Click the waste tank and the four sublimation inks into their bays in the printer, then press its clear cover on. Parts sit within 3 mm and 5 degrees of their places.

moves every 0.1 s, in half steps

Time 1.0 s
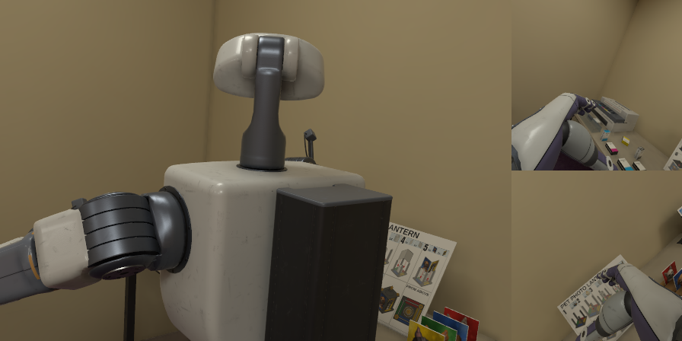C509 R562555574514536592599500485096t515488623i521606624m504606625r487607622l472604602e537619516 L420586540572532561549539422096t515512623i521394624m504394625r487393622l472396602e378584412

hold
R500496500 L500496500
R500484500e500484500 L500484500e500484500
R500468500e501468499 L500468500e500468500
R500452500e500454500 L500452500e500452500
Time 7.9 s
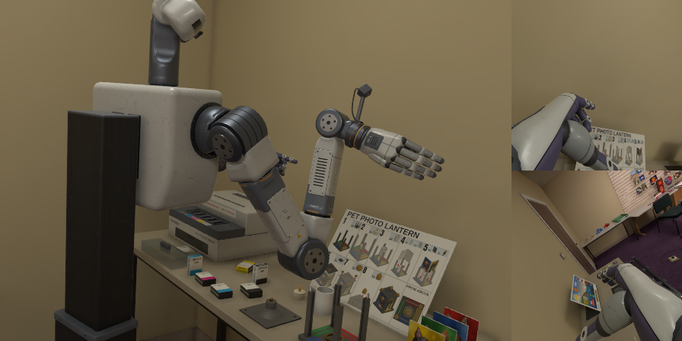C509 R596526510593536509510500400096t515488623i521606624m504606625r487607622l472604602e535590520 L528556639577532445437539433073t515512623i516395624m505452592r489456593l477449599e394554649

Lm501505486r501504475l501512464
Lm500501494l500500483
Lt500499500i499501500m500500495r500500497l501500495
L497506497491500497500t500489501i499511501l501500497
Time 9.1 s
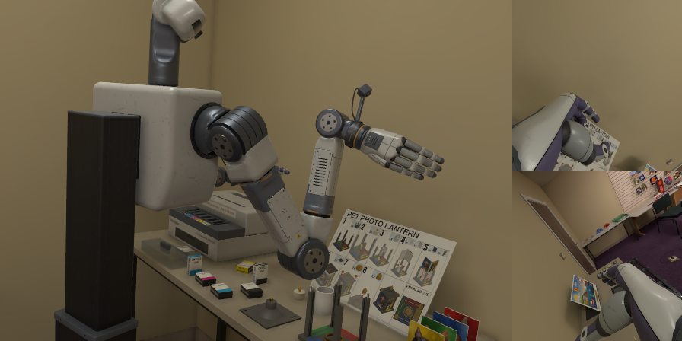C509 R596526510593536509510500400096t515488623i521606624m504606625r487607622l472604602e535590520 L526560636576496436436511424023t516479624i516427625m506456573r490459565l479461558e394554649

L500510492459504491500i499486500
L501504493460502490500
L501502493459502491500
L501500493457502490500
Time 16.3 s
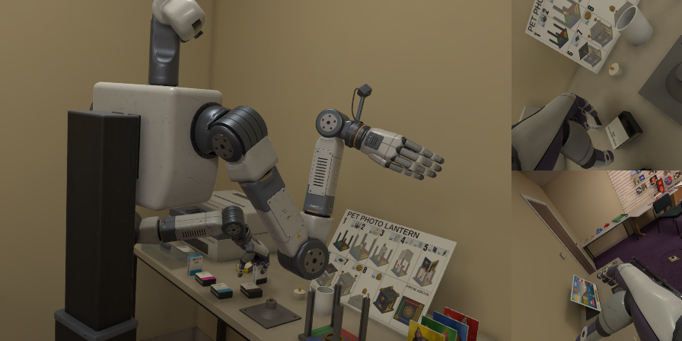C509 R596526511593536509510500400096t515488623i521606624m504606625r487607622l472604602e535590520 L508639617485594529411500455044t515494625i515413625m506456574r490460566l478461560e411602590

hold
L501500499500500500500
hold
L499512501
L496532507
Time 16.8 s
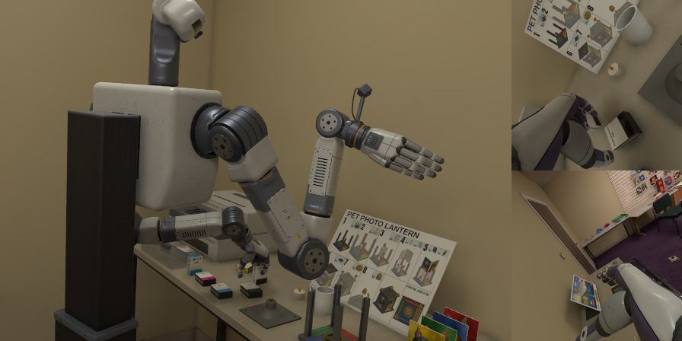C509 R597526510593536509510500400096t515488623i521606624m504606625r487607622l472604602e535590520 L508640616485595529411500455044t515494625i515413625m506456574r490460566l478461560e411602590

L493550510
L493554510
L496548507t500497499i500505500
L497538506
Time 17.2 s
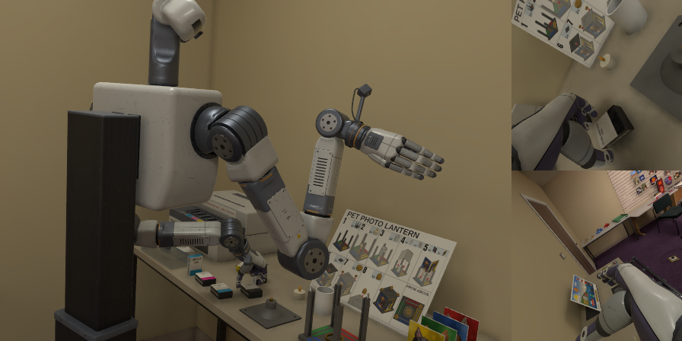C509 R596526510593536509510500400096t515488623i521606624m504606625r487607622l472604602e535590520 L507649618485594529411500455041t515492625i515415625m506456574r490460566l478461560e409603589

L497526503i500505500
L499514501t500495500i500505500
L499504501t500495500i500505500
Li500505500
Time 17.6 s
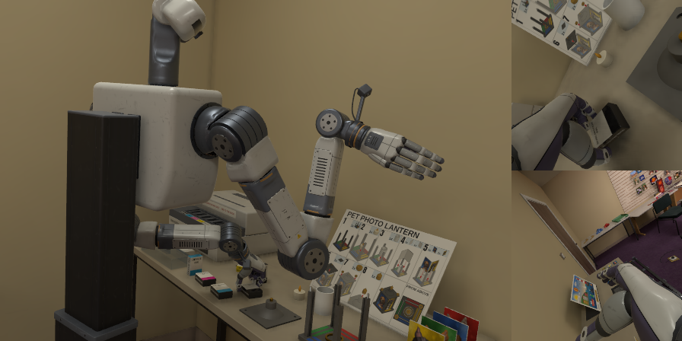C509 R596526510593536509510500400096t515488623i521606624m504606625r487607622l472604602e535590520 L507652619485594529411500455033t515487624i515421625m506456574r490460566l478461560e409603589

Lt500496500i500505500
Lt500496500i500505500
Lt500496500i500505500
Lt500500501i500501500
Lt501494500i501507499m500500499r500500499l501500499
Lt501488499i502512498m500500497r500500497l501500497
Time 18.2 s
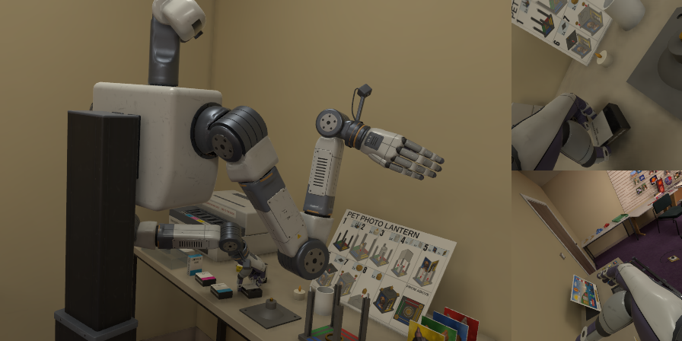C509 R596526510593536509510500400096t515488623i521606624m504606625r487607622l472604602e535590520 L507652619485594529411500455030t515485625i515425626m506456574r490460566l479461559e409603589

Lt501483497i502516497
Lm500500497r500500497
L500486500t501483497i501517497m500500497r500500497l501500497
L500462500m500500497
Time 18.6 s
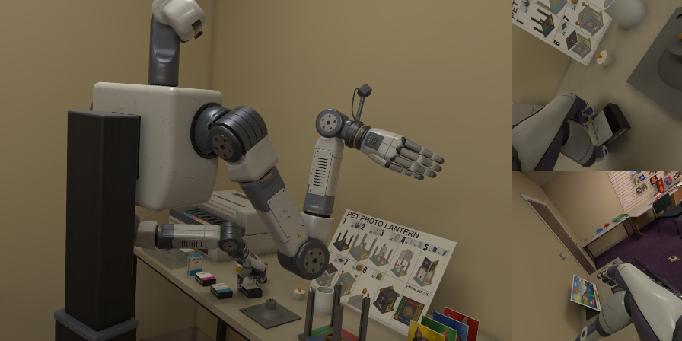C509 R596526510593536509510500400096t515488623i521606624m504606625r487607622l472604602e535590520 L507651619485594529411500455027t515483624i515426625m506456570r490460562l479461556e409603589

L501436501m500500497r500500497
L500420500i502517496m500500497r500500497l500500498e505494524
L500430500499500501500e504492531
L500460500m500500497r500499497l500499498
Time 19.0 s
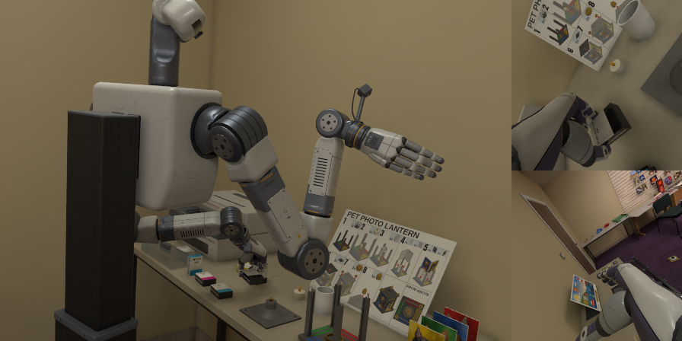C509 R596526510593536509510500400096t515488623i521606624m504606625r487607622l472604602e535590520 L507638619485595529411500455027t515484624i515426625m506456567r490460559l479461553e409602593

hold
Lm500500497l500499499
hold
L499494501t501485498i502514497m500499498r499499499l500499499
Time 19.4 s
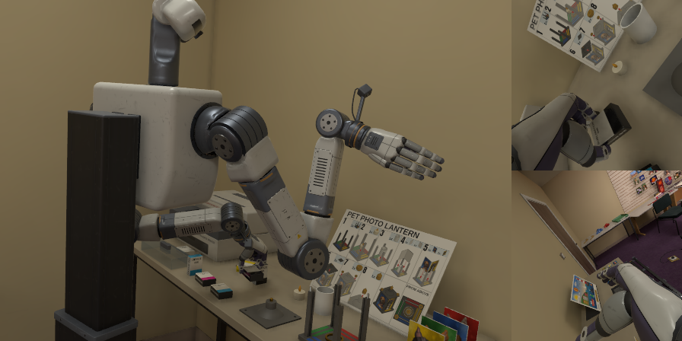C509 R597526510593536509510500400096t515488623i521606624m504606625r487607622l472604602e535590520 L507637619485595529411499455028t515484624i515426625m506456563r490459557l479460552e410601594

L493470516t500489498i501511498e496494521
L485442536501498499500t501491499i501508499r500498499l500499499e493488543
L474430566503496500500t500493499i500507499m500500501l500499500e486482556
L461436585501496501500t500494499i500505499m500500502r500499501l500500501
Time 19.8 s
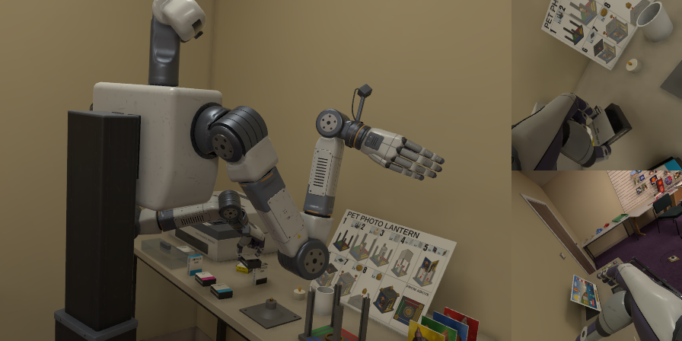C509 R597526510593536509510500400096t515488623i521606624m504606625r487607622l472604602e535590520 L503627627485594530411500454029t515484624i515426626m506455563r490458556l478458551e409600600

L456446599501496501500t500495499i500505499m500501503r500500503l501501502
L453452602501496501500t500496500i501504500m500501504r500501503l501501503
L452456603501496501500m500501504r500501503l501501503
L451458605501496501500t500496500i501503500m500500503r500501503l500501503
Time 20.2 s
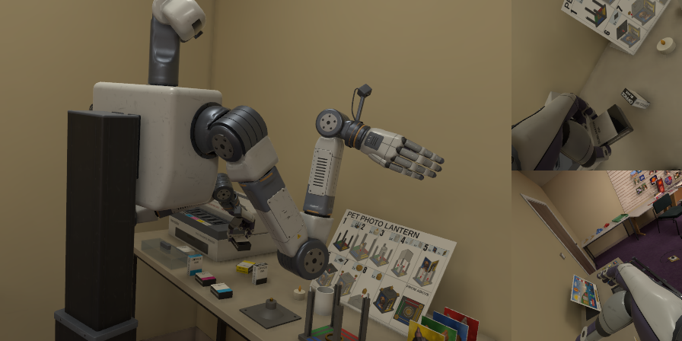C509 R596526510593536509510500400096t515488623i521606624m504606625r487607622l472604602e535590520 L494618646483594530413500451029t515485625i515425626m506457568r490458560l479460554e403595610

L452460606501496501500t500497500m500500503
L452462606501496501500r500501502
L452464606501496501500m500500502l500500501
L449466606501496501500r500500501
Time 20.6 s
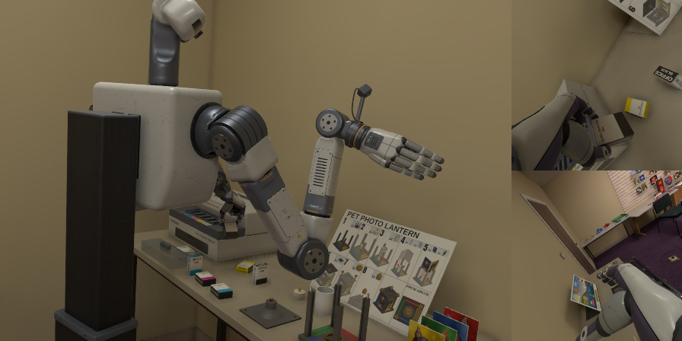C509 R596526510593536509510500400096t515488623i521606624m504606625r487607622l472604602e535590520 L485610667482594530414499449029t515485625i515425626m506456570r490460562l478460556e397589620

L449466606503496500500m500500501r500500501l501500501
L449466606504496501500
L451468608504496501500
L451468608501496501500l500500501
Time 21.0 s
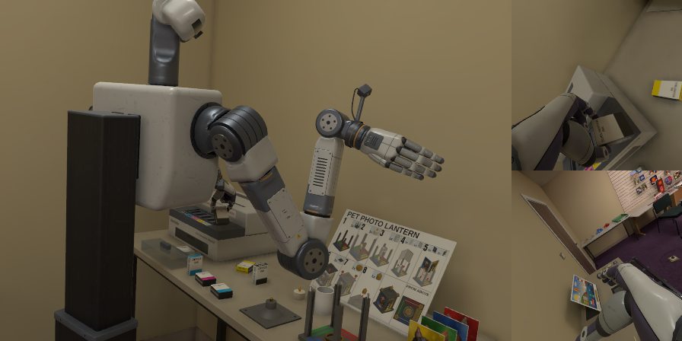C509 R596526510593536509510500400096t515488623i521606624m504606625r487607622l472604602e535590520 L475604688480593531415500447029t515485625i515425626m506457571r490459563l479460557e393582627

L451470608501496501500m500500501r500500501
L449472606501496501500
L449474606503496500500t501497500
L449474606503496500500
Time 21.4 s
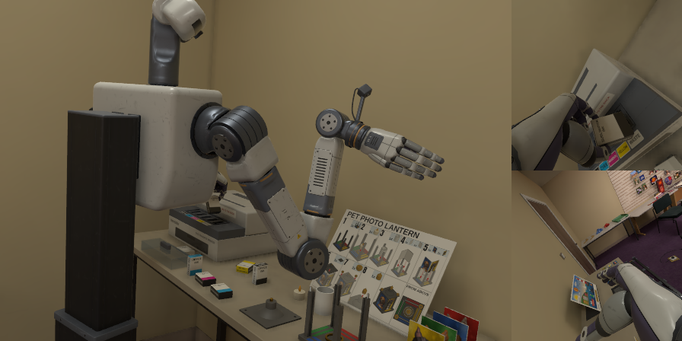C509 R596526510593536509510500400096t515488623i521606624m504606625r487607622l472604602e535590520 L466599708479593531417500445029t515485625i515425626m506457572r490459564l479460558e391575634

L449474609503496500500
L451476608501496501500
L451480608501496501500
L449484606504496501500
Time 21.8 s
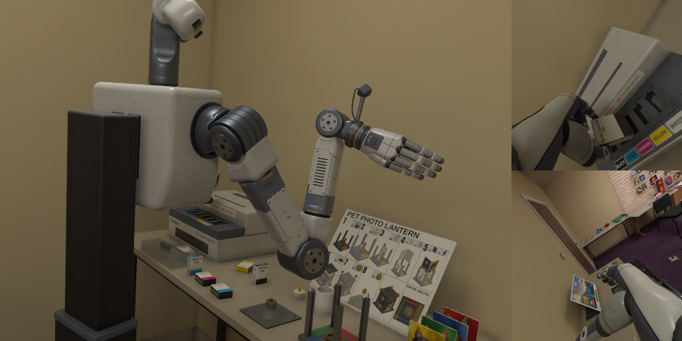C509 R596526510593536509510500400096t515488623i521606624m504606625r487607622l472604602e535590520 L456595729477592531418499443029t516485625i515425626m506457572r490459564l479460558e393567641

L451492605
L452500600504496501500
L464520579
L476536552
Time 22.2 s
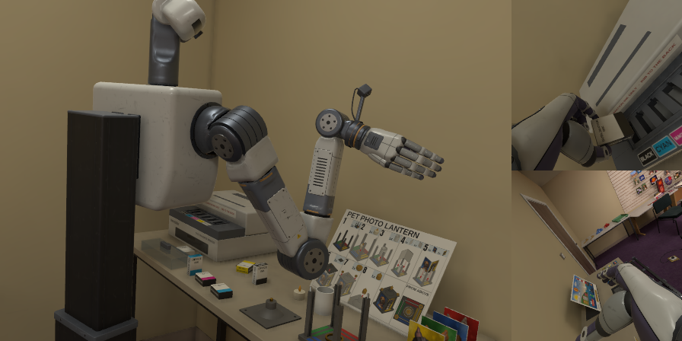C509 R596526511593536509510500400096t515488623i521606624m504606625r487607622l472604602e535590520 L447596747476592532419500441029t516485625i515425626m506457572r490459564l479460558e400559647

L491532524
hold
L500500500
hold
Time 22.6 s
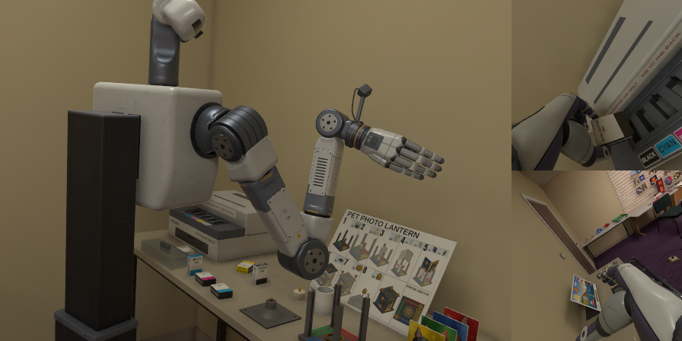C509 R596526510593536509510500400096t515488623i521606624m504606625r487607622l472604602e535590520 L447599749476591533419500441029t516485625i515425626m506457572r490459564l479460558e402558647

hold
hold
L500504500509498505500t499495499i500504499
L501510499516500512500t500489498i501509498m500500499r500500499l500500499
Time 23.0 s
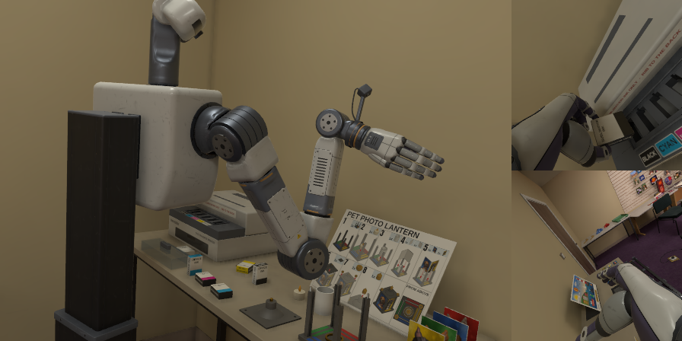C509 R597526511593536509510500400096t515488623i521606624m504606625r487607622l472604602e535590520 L447599749474590536420500440029t515485625i515425626m506457572r490459564l479460558e402559647

L504514496523500516500t500484497i501515497m500500497r500500497l500500498
L504514496526500519500t501482497i502517497
L504516496529500519500m500500497r500500497l501499498
L505518494530500520500m500500497r500500497l501499498
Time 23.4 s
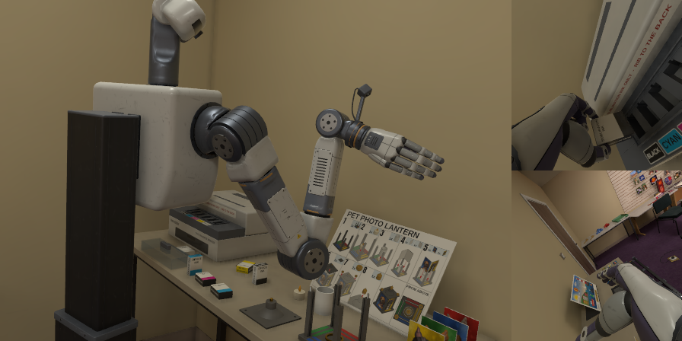C509 R596526510593536509510500400096t515488623i521606624m504606625r487607622l472604602e535590520 L447602749464578550420501441027t515484624i516426626m506457568r490459561l479460555e399564644

L505518494530500520500m500500497l501499498
L504518496529500522500m500500497r499499497l500500498
L503516497527500520500
L503516497525502518500m500499497l500500498
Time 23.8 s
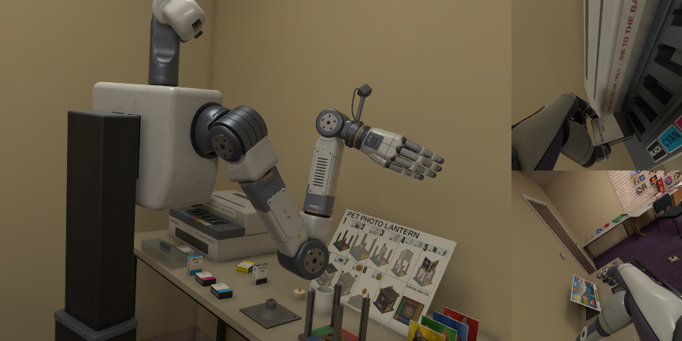C509 R596526510593536509510500400096t515488623i521606624m504606625r487607622l472604602e535590520 L447605749454562564419501441027t515484624i516426626m506456565r490459558l479460553e399569640

L503518497522502515500
L501520499517500511500r500499499l500499498
L501516499
hold
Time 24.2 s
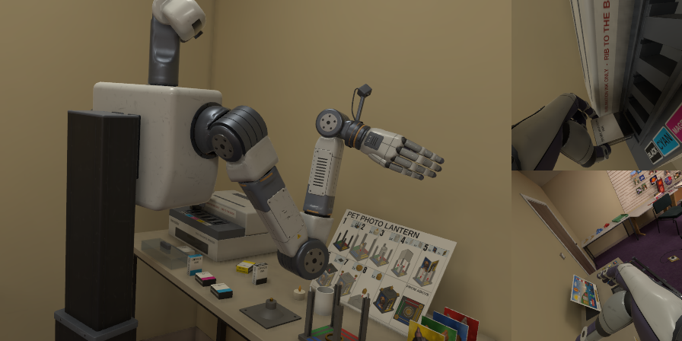C509 R596526510593536509510500400096t515488623i521606624m504606625r487607622l472604602e535590520 L447607749451553569419502441028t515484624i516426626m506456563r490458557l478459551e400573638

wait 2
L500502500
L500506500
L500510500
L499512501
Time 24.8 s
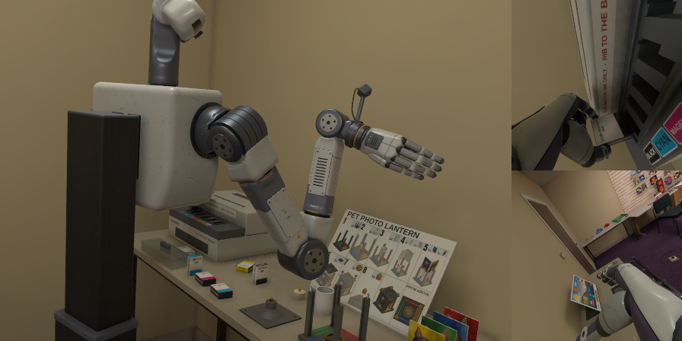C509 R596526510593536509510500400096t515488623i521606624m504606625r487607622l472604602e535590520 L447608749451553569419502441028t515484624i516426626m506456563r490458557l478459551e401573637

L499514501
L500512500
L501512499
L501512499
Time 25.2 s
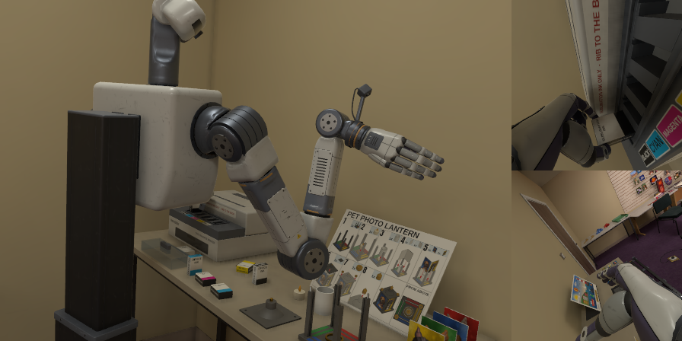C509 R596526510593536509510500400096t515488623i521606624m504606625r487607622l472604602e535590520 L447611749451553569419502441028t515484624i516426626m506456563r490458557l478459551e402574637

L500514500
L500514500
L500514500
L500512500
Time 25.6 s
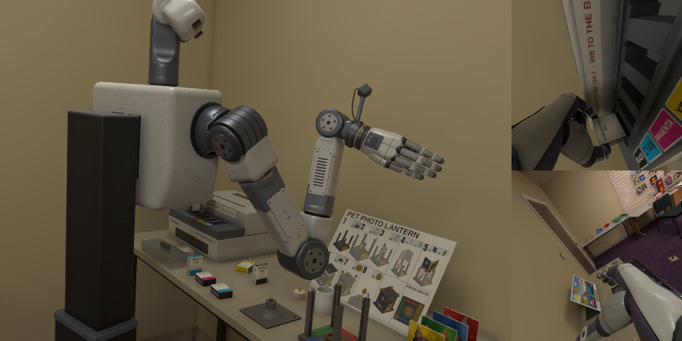C509 R596526510593536509510500400096t515488623i521606624m504606625r487607622l472604602e535590520 L447613749451553569419502441028t515484624i516426626m506456563r490458557l478459551e403574637

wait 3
Lt501491499i500509498
Lt500499500i500501500
Lt500502500i500498500
L500498500t500504500i501496500
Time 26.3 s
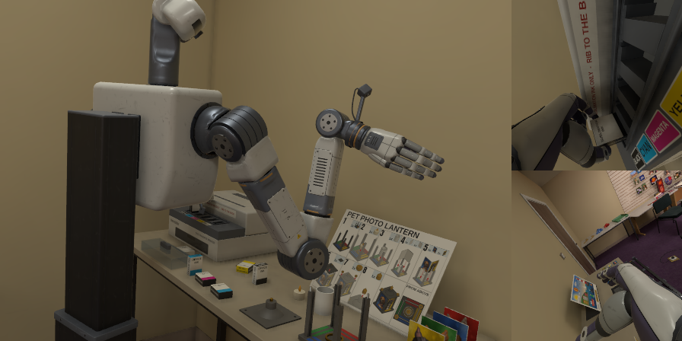C509 R596526510593536509510500400096t515488623i521606624m504606625r487607622l472604602e535590520 L447614749451553569419502441031t515485624i515424626m506456563r490458557l478459551e403574637

Lt500508500i500490500m500501502r500500502l500501501
Lt500508500m500501506l500501503
Lt500503500i499494500r500502506
Li500499500m500500506r500501504l501501506
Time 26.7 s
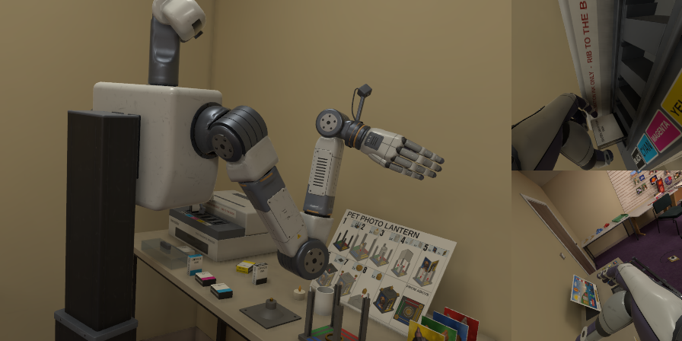C509 R596526510593536509510500400096t515488623i521606624m504606625r487607622l472604602e535590520 L447614749451553569419502441041t515492624i515415626m506457568r490459560l478460554e403574637

Lm500500506l501500504
L500498500r500500502
L501486493497500500500r500500502l500500502
L505462477494502497500r500500502
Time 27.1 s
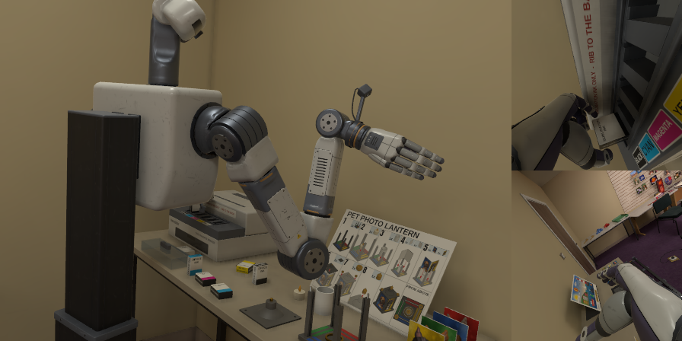C509 R597526511593536509510500400096t515488623i521606624m504606625r487607622l472604602e535590520 L448613748451553569419501441040t515491624i515415626m506457574r490459563l478460558e402574637

L511450450487502493500m500500501r500500502
L520462417478502485500r500500502
L525484395471502481500t500503500i500497500l501501501e443510482
L528500386468502481500r500501501
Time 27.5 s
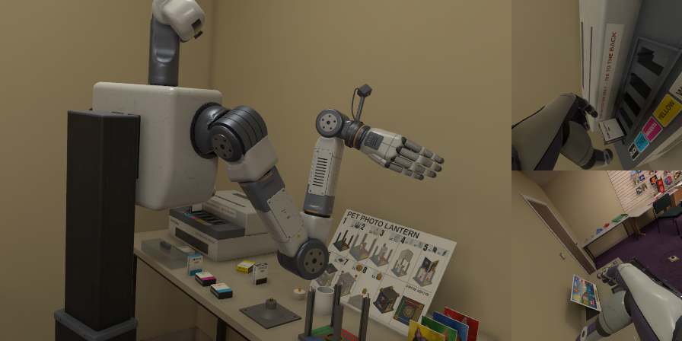C509 R596526510593536509510500400096t515488623i521606624m504606625r487607622l472604602e535590520 L452607732458567561418501443042t515492624i515414626m506457574r490459565l479461559e393576634

L528510386468504481500
L527516387468502481500
L527520387468502481500
L527520390468502481500
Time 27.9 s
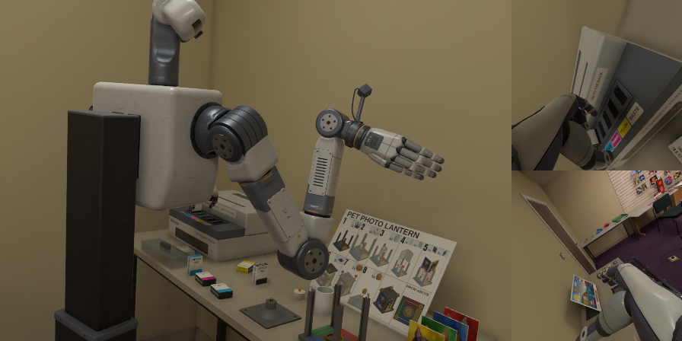C509 R596526510593536509510500400096t515488623i521606624m504606625r487607622l472604602e535590520 L457610710468582547417500444044t515494624i515413626m506457574r490460566l479461559e385579629

L528524389467502480500
L527526390467502480500
L527528390467502483500
L527528390468504481500
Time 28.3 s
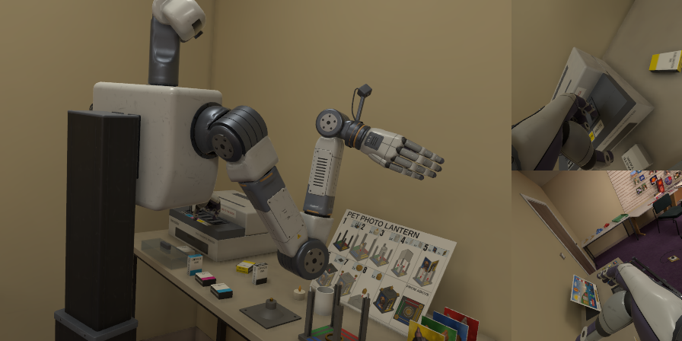C509 R596526510593536509510500400096t515488623i521606624m504606625r487607622l472604602e535590520 L463616688480594529416499446044t515494624i515413626m506457574r490460566l479461559e381583623

L527528390468504481500
L527530390468502481500
L527530393468502481500
L527532393468502481500
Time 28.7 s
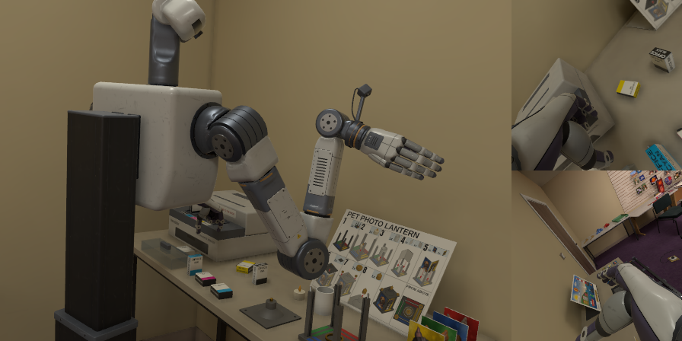C509 R596526510593536509510500400096t515488623i521606624m504606625r487607622l472604602e535590520 L468621666493599509414499448044t515494624i515413626m506457574r490460566l479461559e379588615

L525534392468504481500
L525534392468504481500
L525534392468502481500
L525534395468502481500
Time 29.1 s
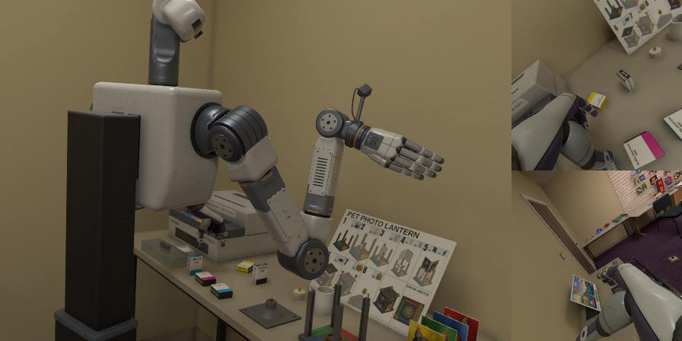C509 R596526510593536509510500400096t515488623i521606624m504606625r487607622l472604602e535590520 L473628644505599489413499450044t515494624i515413626m506457574r490460566l479461559e376592605

L527538393468502481500
L527538396470504480500
L524538402471504481500
L522538416474502484500
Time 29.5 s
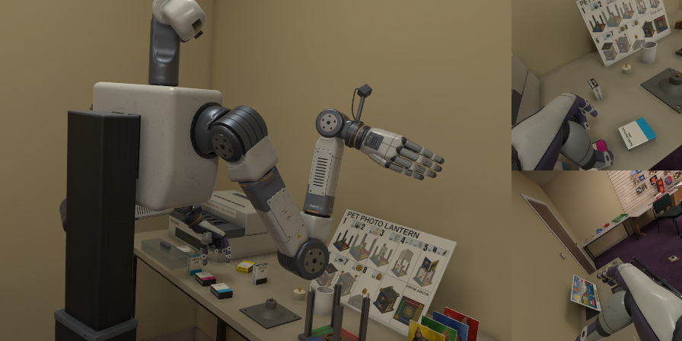C509 R596526510593536509510500400096t515488623i521606624m504606625r487607622l472604602e535590520 L479635624517594469412500452044t515494624i515413626m506457574r490460566l479461559e375596594

L515530437480502489500
L509518467
hold
hold
hold
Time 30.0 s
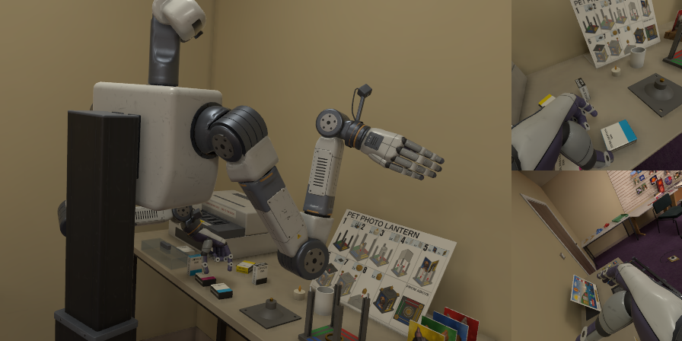C509 R597526510593536509510500400096t515488623i521606624m504606625r487607622l472604602e535590520 L480638618520591463412500453044t515494624i515413626m506457574r490460566l479461559e375597590

L501522496
L504544490
L505556486499498499500
L505550489t500495500i500503500
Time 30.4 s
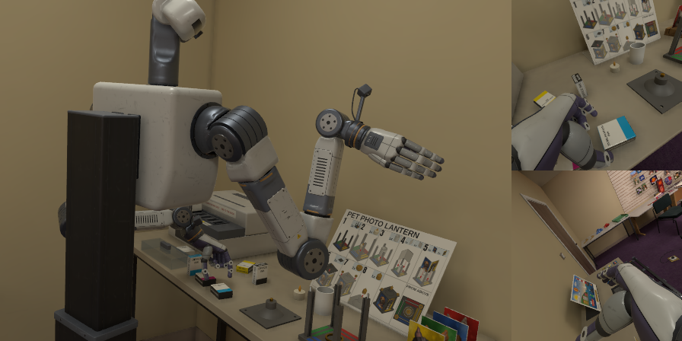C509 R596526510593536509510500400096t515488623i521606624m504606625r487607622l472604602e535590520 L481644616520591463412500453044t515494624i515413626m506457574r490460566l479461559e376597588

L504542490
L504534493t500495500i500503500
L503520494t500496500i500503500
Lt500496500i500504500
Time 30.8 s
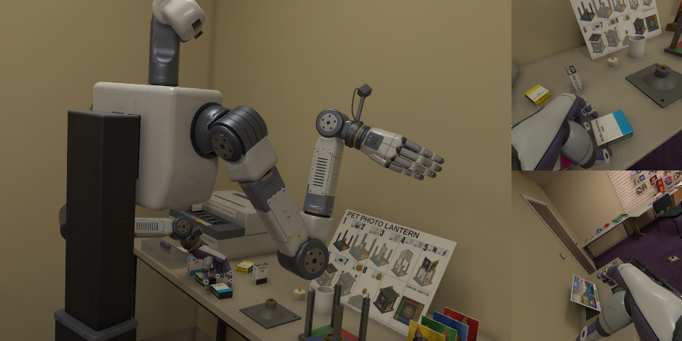C509 R596526510593536509510500400096t515488623i521606624m504606625r487607622l472604602e535590520 L482651615521590462412500452037t515488624i515416626m506457574r490460566l479461559e377598587

hold
Lt500497500i500504500
Lt500497500i500505500
Lt500497500
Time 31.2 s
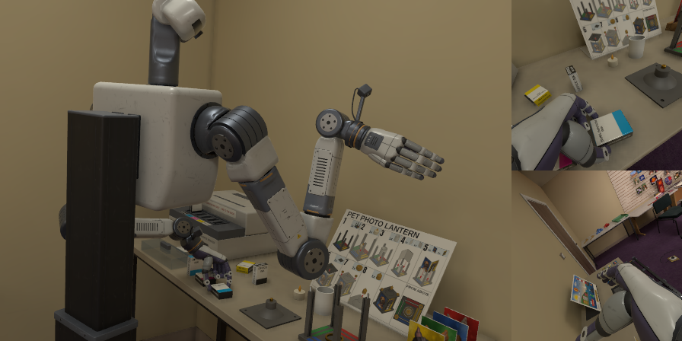C509 R596526510593536509510500400096t515488623i521606624m504606625r487607622l472604602e535590520 L482651615521590463412500452031t515485624i515421626m506457574r490460566l479461559e377598587

Lt500496500i500502500
Li500505499m500500499
Lt501490498i501511498m500500497r500500498l500500498
Lt501485497i501516497r500500497
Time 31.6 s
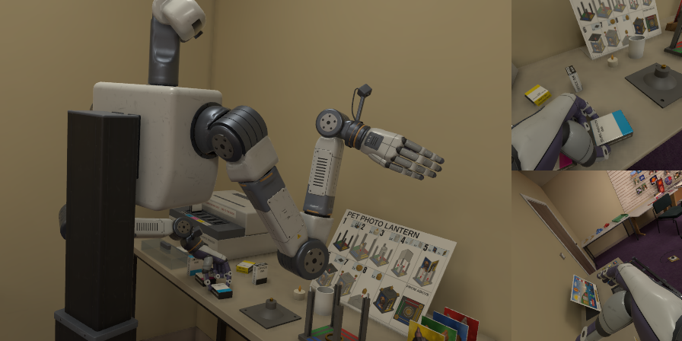C509 R596526510593536509510500400096t515488623i521606624m504606625r487607622l472604602e535590520 L482651615521590463412500452028t515483624i516424625m506457573r490460565l479461559e377598587

Lm500500497l501500497
L500498500t501484497i501516497m500500497r500500497l501499497
L500482500m500500497r500500497
L501462501t501485498m500500497l500500498e499500499
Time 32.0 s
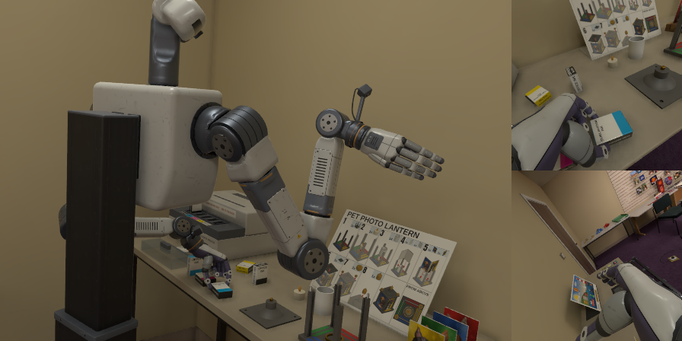C509 R597526510593536509510500400096t515488623i521606624m504606625r487607622l472604602e535590520 L482649615520591463412500452027t515482624i515424625m506457569r490460561l479460555e377598587

L501444501m500500497r500500497l500500498e497500500
L500442500
L499460499m500500497r500499497l500499498
L500482500
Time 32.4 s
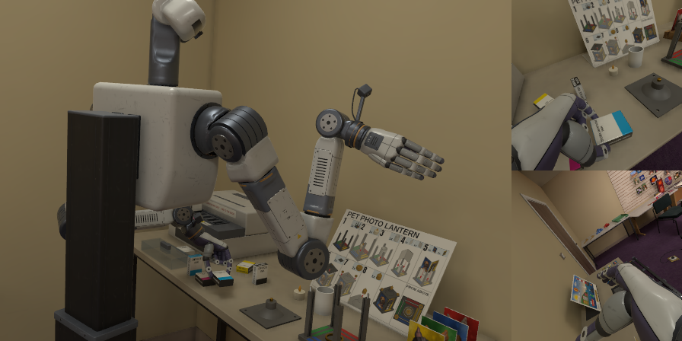C509 R596526510593536509510500400096t515488623i521606624m504606625r487607622l472604602e535590520 L482640615520591463412500452027t515482624i515424625m506457566r490460558l479460553e376598587

Lm500500497l500499498
hold
L500500500m500499498r500499499l500499499
L499482510506500503500
L499452527516500509500
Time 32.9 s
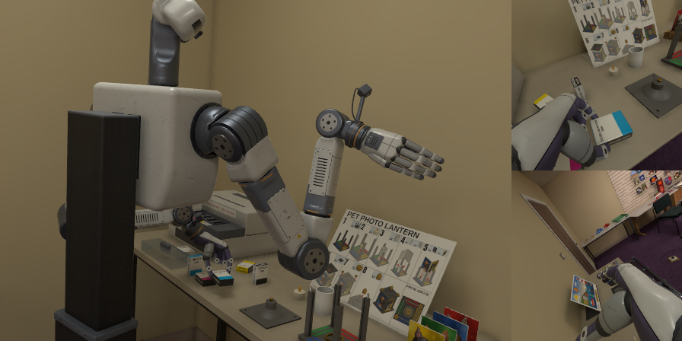C509 R596526510593536509510500400096t515488623i521606624m504606625r487607622l472604602e535590520 L482639615520591463412500452027t515482624i515424625m506456563r490459557l478459551e376598587

L500428552526500516500t500484497m500499500r499499499
L497426576530498520500
L491436594533498520500
L487446601533498520500
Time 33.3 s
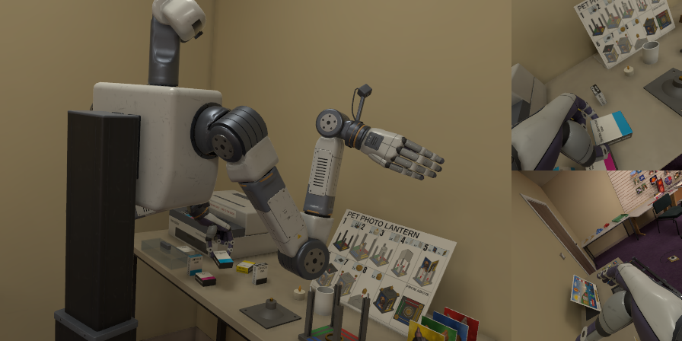C509 R597526510593536509510500400096t515488623i521606624m504606625r487607622l472604602e535590520 L481627629509598482413499451027t514482624i515424625m506455563r490458556l478459551e380597597

L485450604533498520500
L483452605533498520500
L482456604533498520500
L480460605535498522500
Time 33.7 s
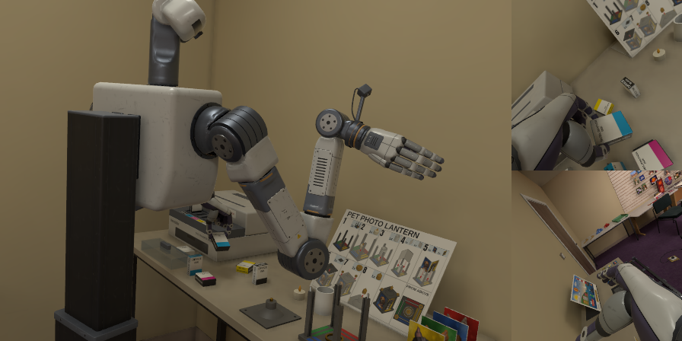C509 R596526510593536509510500400096t515488623i521606624m504606625r487607622l472604602e535590520 L477617650496600503414498450027t514482624i515424625m506455563r490458556l478459551e383593610

L480462605532498522500
L480464605532498522500
L479464607533498520500
L478468605533498520500
